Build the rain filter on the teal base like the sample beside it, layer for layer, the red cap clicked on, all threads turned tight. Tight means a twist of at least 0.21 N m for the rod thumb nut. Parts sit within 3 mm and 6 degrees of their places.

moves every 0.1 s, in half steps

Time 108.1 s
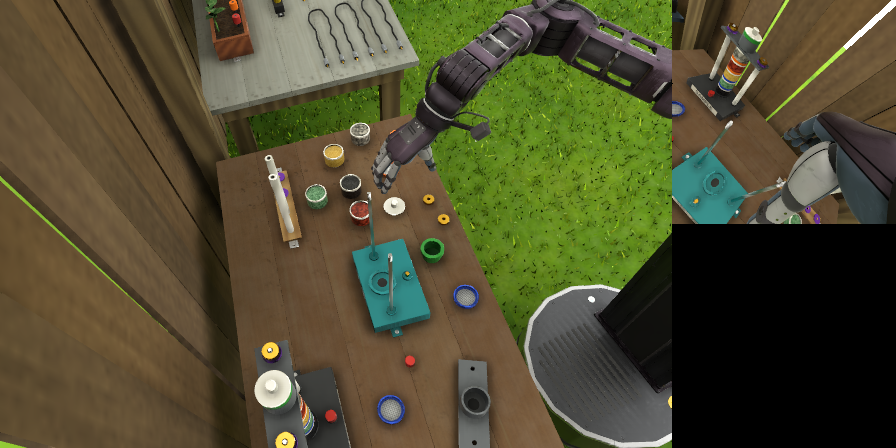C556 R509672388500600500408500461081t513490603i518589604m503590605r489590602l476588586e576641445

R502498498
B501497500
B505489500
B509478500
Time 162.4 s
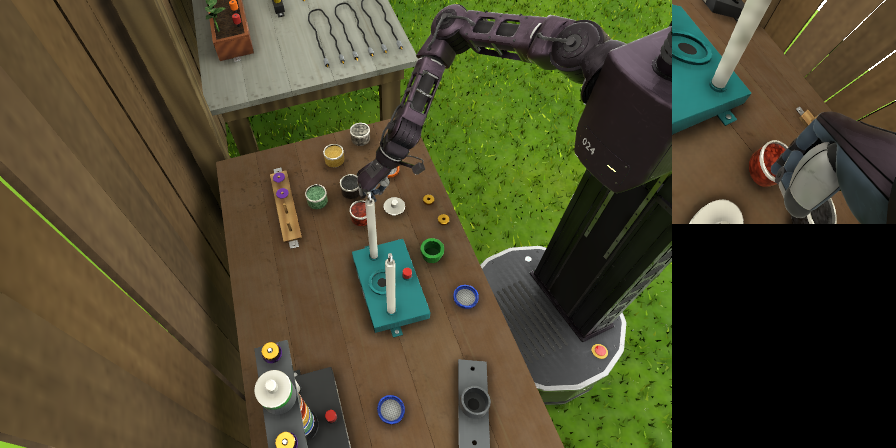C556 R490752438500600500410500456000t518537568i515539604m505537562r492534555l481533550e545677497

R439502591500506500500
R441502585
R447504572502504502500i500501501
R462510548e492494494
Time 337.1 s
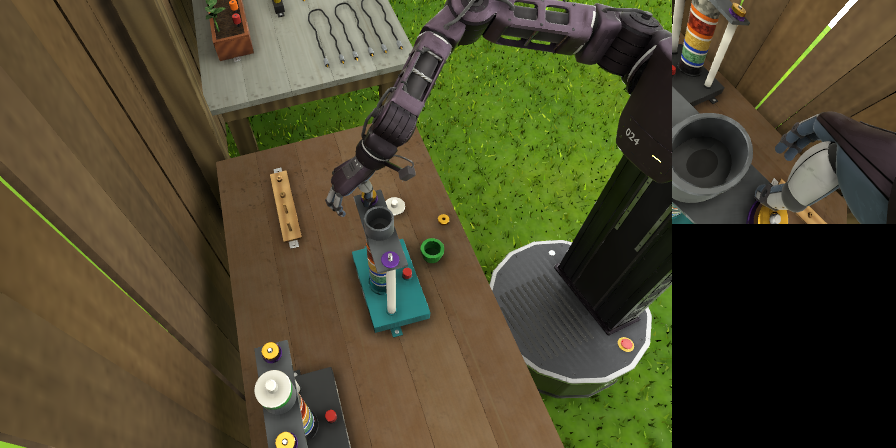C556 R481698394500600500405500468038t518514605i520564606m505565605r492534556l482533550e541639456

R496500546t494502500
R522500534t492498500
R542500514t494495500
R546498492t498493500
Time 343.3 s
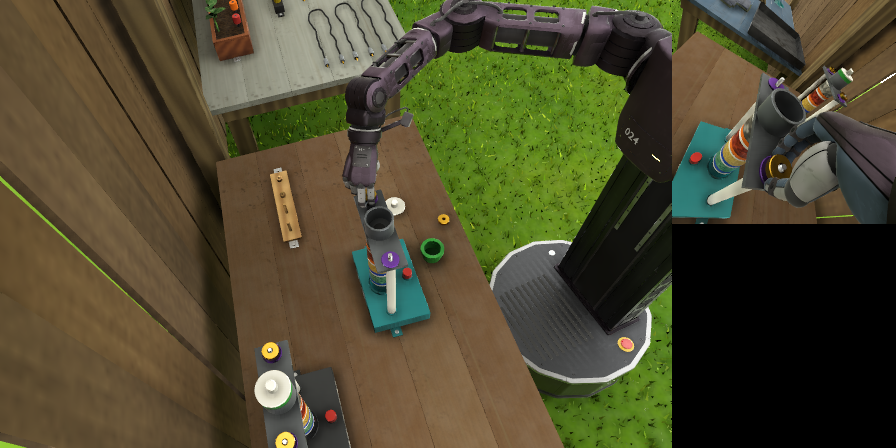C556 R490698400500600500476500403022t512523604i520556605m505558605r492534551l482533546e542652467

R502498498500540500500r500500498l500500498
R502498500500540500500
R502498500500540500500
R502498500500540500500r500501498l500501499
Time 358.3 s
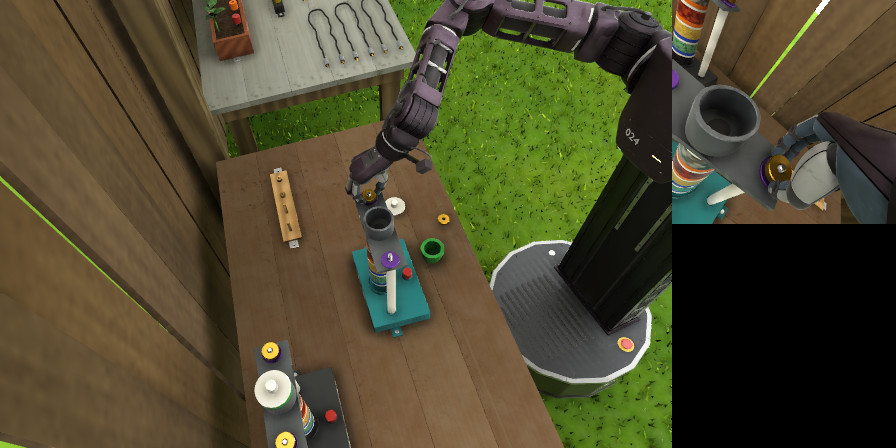C556 R490698399500600500402500479021t508523604i522555605m507558606r492536547l482535543e543640465

R504498502500512500500
R502498502502510500500t512527489
R502498502502510500500
R504498502500510500500
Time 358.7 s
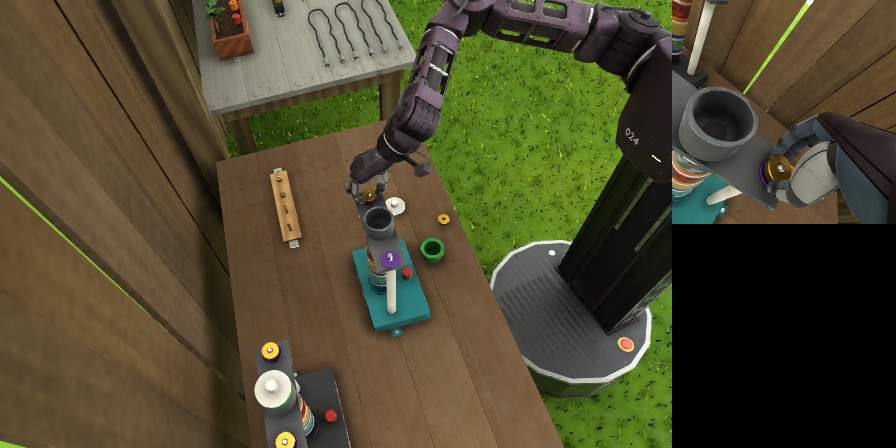C556 R490698399500600500401500485021t509523604i522555605m507557606r492536547l482535543e542640463

R504498502500510500500t512528488i496485495
R502498502500512500500
R502498502500512500500
R504498500500510500500
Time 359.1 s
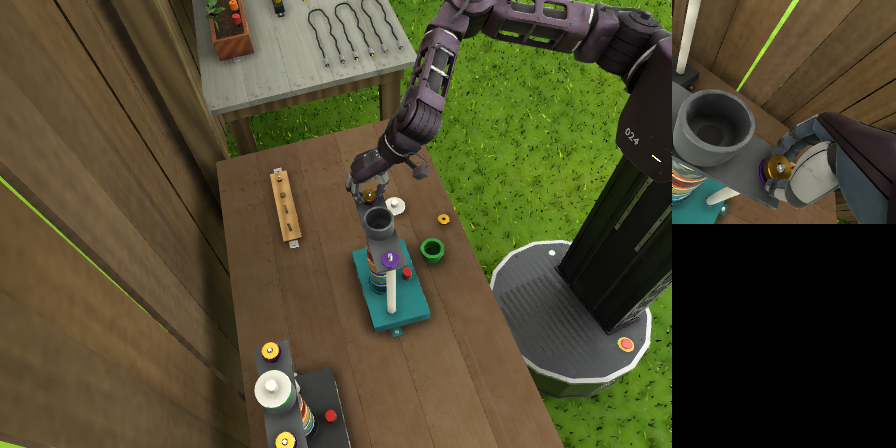C556 R490698400500600500400500493021t512523604i521556605m507557606r492536547l482535543e542640462

R504498500500510500500
R502498500502512500500
R502498502502512500500t511528488
R504498502500510500500
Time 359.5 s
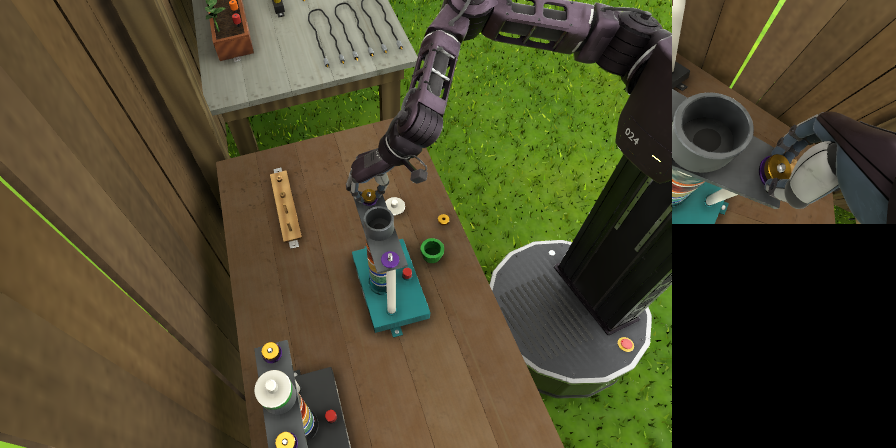C556 R490698399500600500400500500021t512523604i521556605m506557606r492536547l482535543e542640461

R504498502500510500500
R504498500500512498500
R504498500500498500500
hold
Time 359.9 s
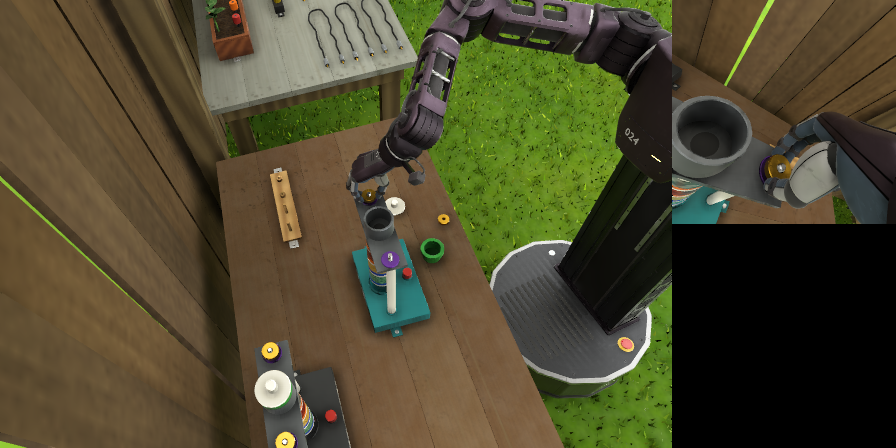C556 R490698399500600500400500503021t513522604i521556605m506557606r492536547l482535543e542640460

hold
hold
hold
Rt505519494i497489497m499489496
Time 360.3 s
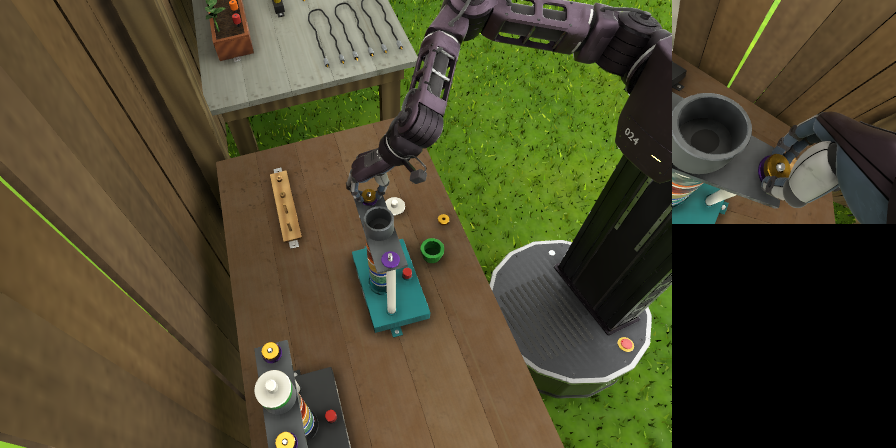C556 R490698400500600500400500502021t516522604i521556605m506557606r492536547l482535543e542640461

R504498500500502500500t500505499i499497499m500498499
R504496500t499498500i500501500m500502500
R504494500500502500500t500497500i500503500m500504500
R504482500t500494500i500506500m500506500r500500501l500500501
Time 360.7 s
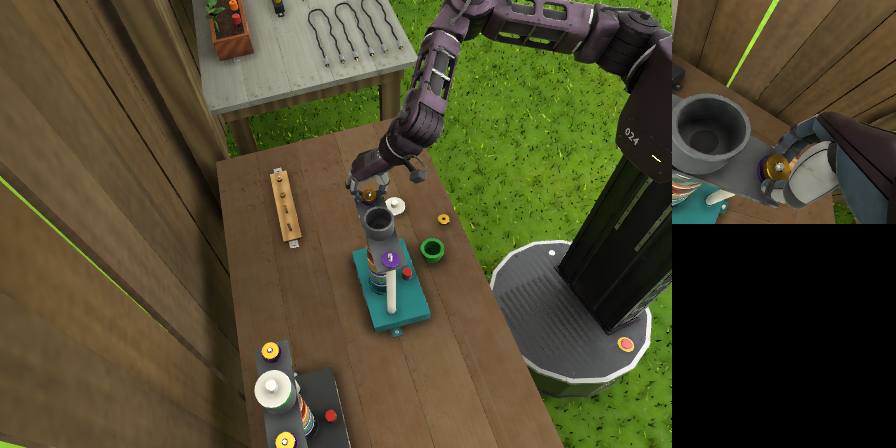C556 R490697400500600500400500503028t515520604i521559606m506560606r492536547l482535543e542640461

R504468502500498500500t499489499i500511499m500510499l500499503
R508464512500494500500t498491500i499509499m500507499r500498505l500499502
R514474524500492500500t499495500i499505500m499503500r500499503l501498504
R522496546500484500500i499500500m499500500l500499502
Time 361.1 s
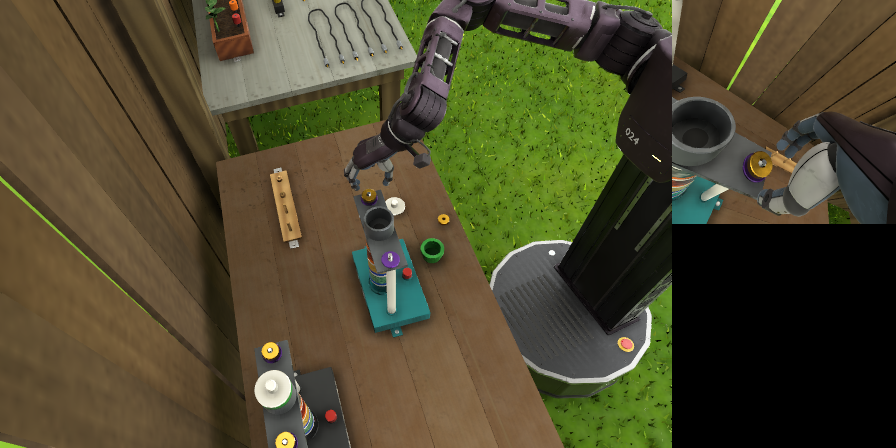C556 R492692404500600500400500498045t513510604i520569605m506568605r492534551l482533546e543638465

R531518566500478500500t499500500r500500502
R541542576500472500500l500500501e533522596
R549558572500468500500
R554572554500466500500r500500502l500500501
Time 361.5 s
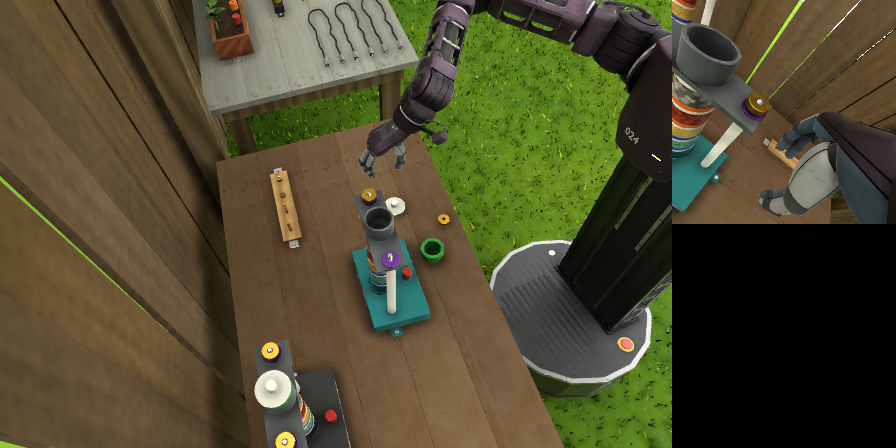C556 R501701419499600499403499477044t512510604i520568605m505568605r492534553l482533548e550642483

R556582534502466500500l500500501
R558588515502464500500r500500502l500500501
R560592505500464498500l501500501
R558590501500466498500l501500501e510534518
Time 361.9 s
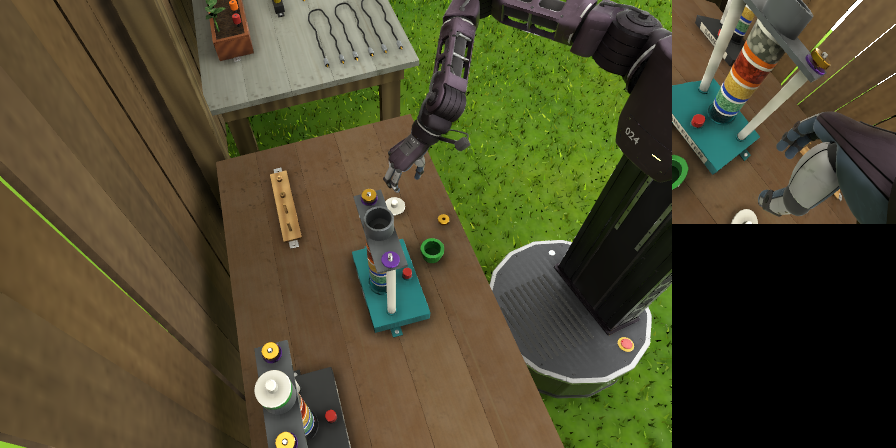C556 R513721422500600500412500452044t512510604i520568605m505568605r492534555l482533549e554652493

R556590504500468500500e508534516
R558592509500466500500l500500501e512538514
R558590515500466500500e516544518
R558590517500464500500e518544520
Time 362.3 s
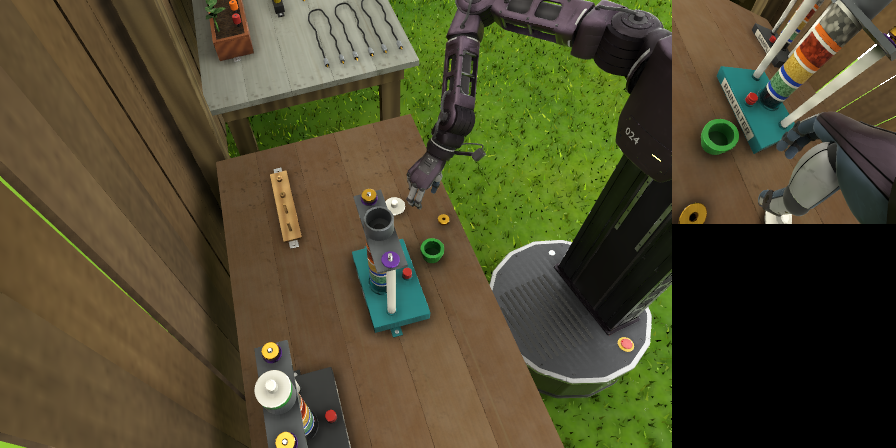C556 R525740425499600500427500432044t512510604i520568605m505568605r492534555l482533550e557660496

R558588517500464500500
R556586514500466500500
R550580510500470498500
R536566506500478498500
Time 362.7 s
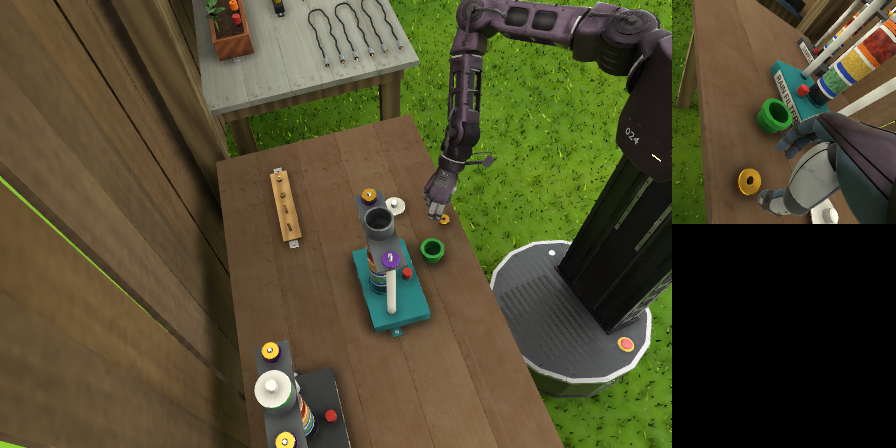C556 R536758428500600500445500417044t512510604i520568605m505568605r492534555l482533550e559669497

R520544502500488500500
R510522498
R504508498
hold
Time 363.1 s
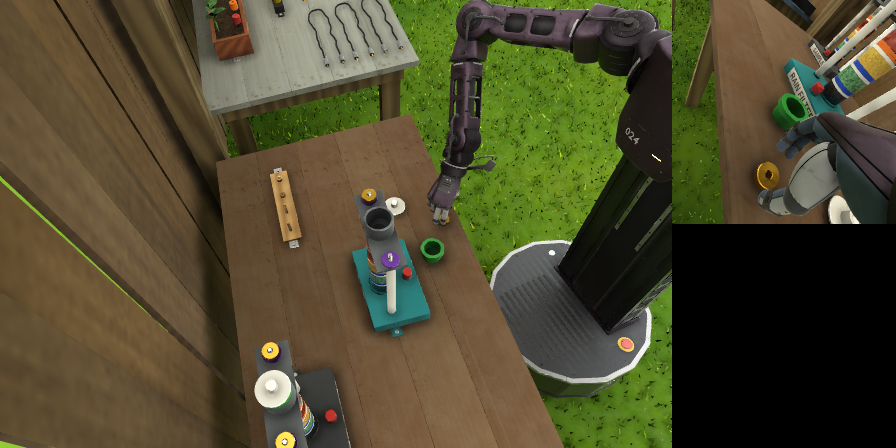C556 R537762428500600500448500415044t512510604i520568605m505568605r492534555l482533550e559673496

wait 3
R498498500
hold
hold
R500500498
hold
hold
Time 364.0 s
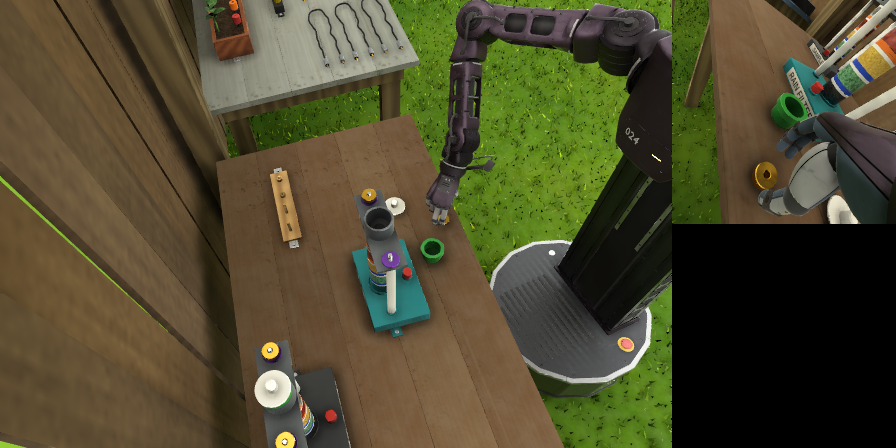C556 R537762428500600500448500415044t512510604i520568605m505568605r492534555l482533550e559673496

R502512498t500501500
R502524498
R500526500
R500520500
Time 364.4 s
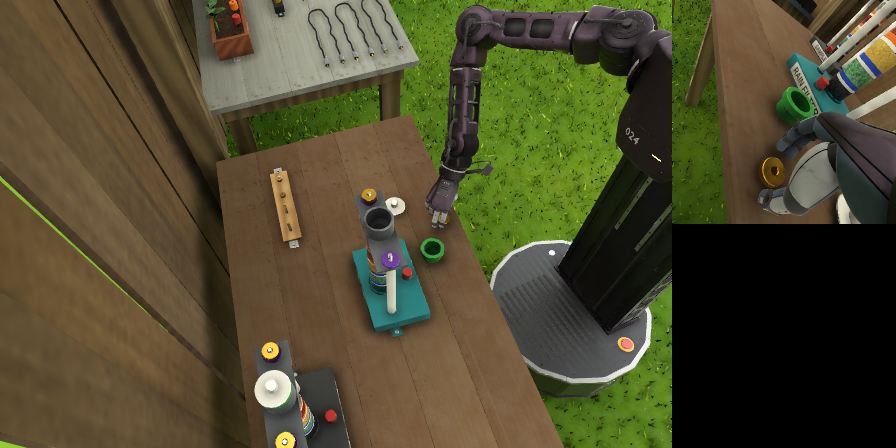C556 R537766428500600500448500415044t513511604i520568605m505568605r492534555l482533550e559676495

R502512498
R502506498
hold
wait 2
Rt500505500i500495500m500495500
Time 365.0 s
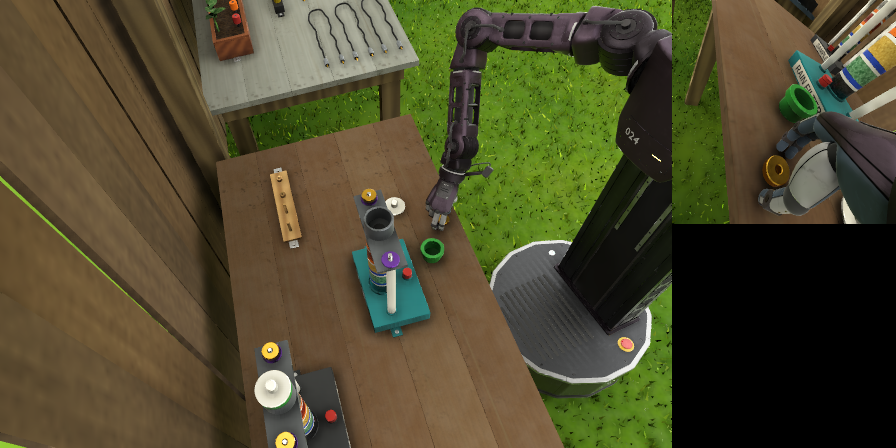C556 R537768428500600500448500415044t513511604i520568605m505568605r492534555l482533550e559677494

hold
Rt500505500i500495500m500495500
Rt500504500i500496500m500495500
Rt500504500i500496500m500495500
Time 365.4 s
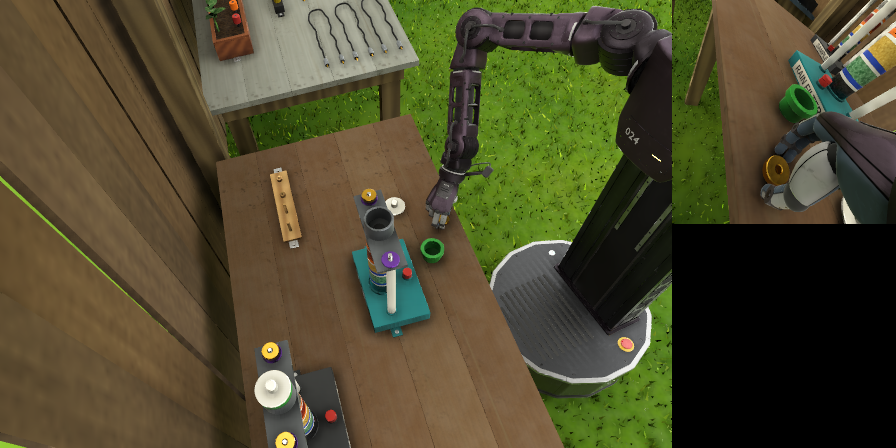C556 R537768428500600500448500415032t513517604i520562605m505561605r492534555l482533550e559677494

Ri500496500m500495500
Rt500504500i500496500m500495500
Ri500496500m500495500
Rt500499500i500496500m500501500
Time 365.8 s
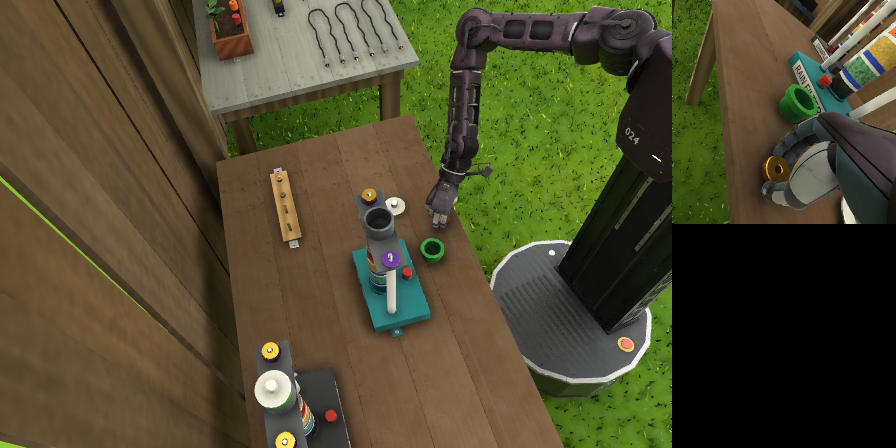C556 R537768428500600500448500415026t513519604i520558605m505557606r492534555l482533550e559677494

Rt500502500i499500500m500499499
Rt500507499i499499500m500497499
Rt501513497i499497499m500494498r500500497l500500498
R500490498t501509498m500495499l501500498
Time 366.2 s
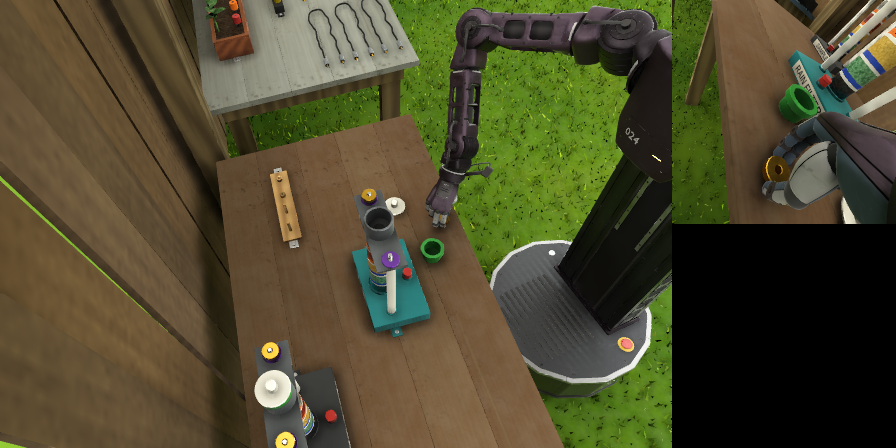C556 R537768428500600500448500415025t513520604i519557605m505557605r492534555l482533549e559677494

R500476496500498500500t500509498i500495499m500494498
R498456486500496500500r500500498l501500498
R492434470500494500500r500500498
R486420452500490500500t500509498r500500498l500500498
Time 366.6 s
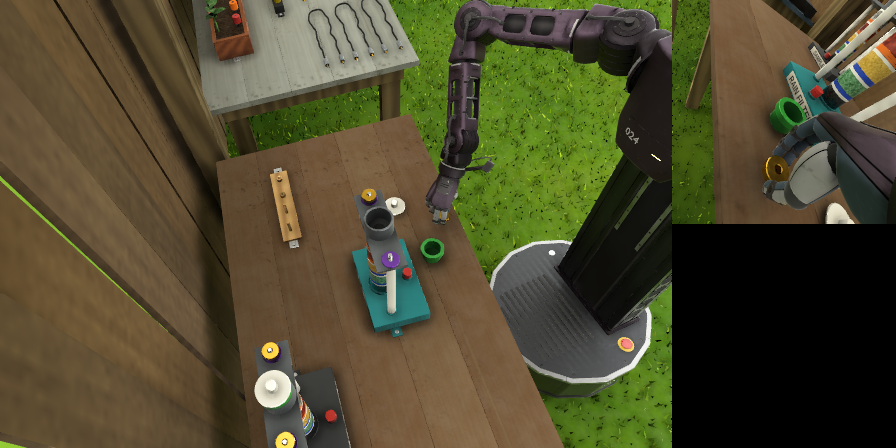C556 R536759425500600500450500414024t513520604i520557605m505556605r492534551l483533547e557671494

R479418438500486500500t501510498r500500498l500500498
R477418432500486500500t501512498i499495499m500493498r500500498e468448464
R477420430500484500500t501512497r500500498l500500498e472456462
R479420432500484500500i499494498r500501498l500501498e476464462
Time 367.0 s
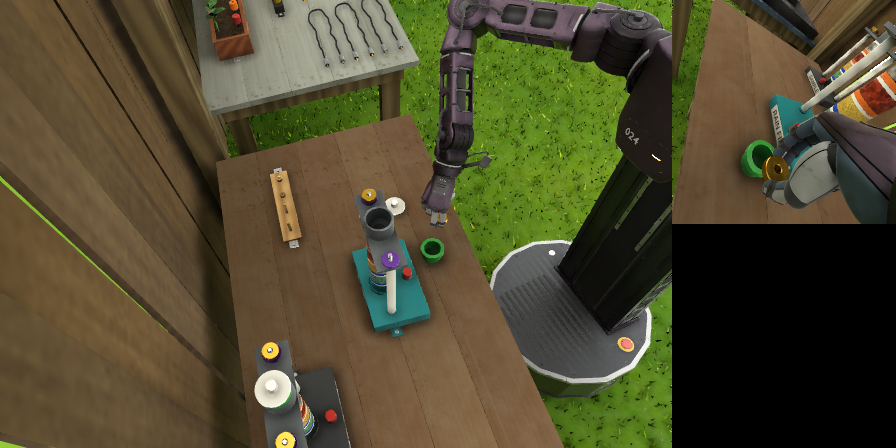C556 R531744413500600500458500409024t513520604i520557605m506556605r492534549l482533545e550660487

R479422432500486500500e478470462
R479420430500486500500
R479420430500486498500
R479420432500486500500r499501499l500501499
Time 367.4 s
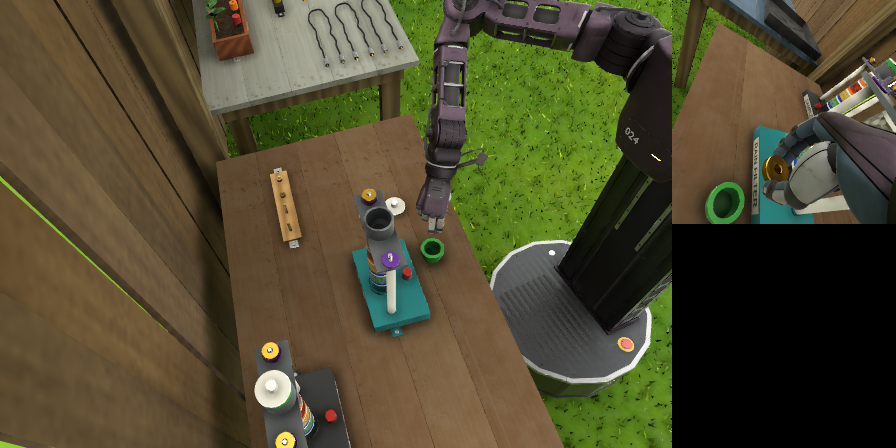C556 R526725397500600500469500405024t513520604i520556605m506556605r492535548l482534543e545651477

R479418432500486500500
R481418434500488500500
R479418434500488500500
R473420436500486500500
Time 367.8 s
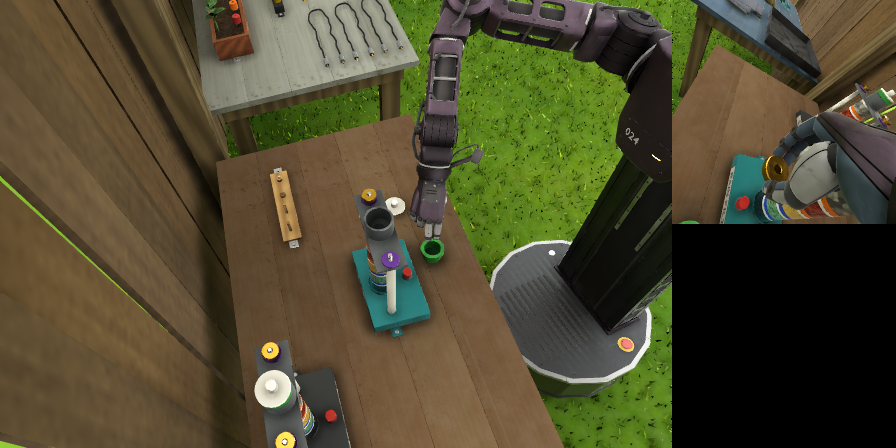C556 R522710385500600500477500403024t513520604i520556605m506556605r491536547l482535542e542643466

R465422434498486500500
R453428436498488500500
R441440441500488500500
R436454449500488500500
